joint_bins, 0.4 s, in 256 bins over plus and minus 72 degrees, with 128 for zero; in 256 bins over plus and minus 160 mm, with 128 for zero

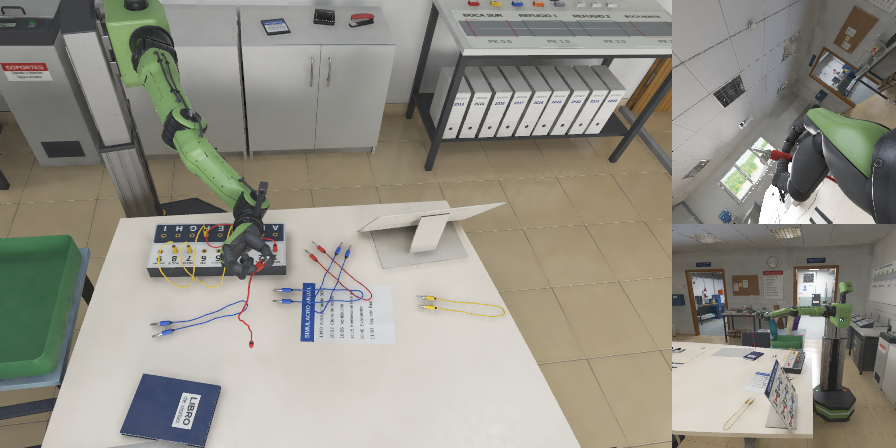R joints -28 94 29 -49 -163, 189 -983 586, 34 -93 10, -92 -31 25, 2, tips 19 34 106, 20 57 108, 7 46 62, -11 44 55. Torso joints 748. Base. Camera 101 -1486 1358, 27 58 -77, 94 -32 8

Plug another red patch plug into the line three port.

128 128 128 128 128 1 128 128 128 128 128 128 128 128 128 128 128 128 128 128 128 128
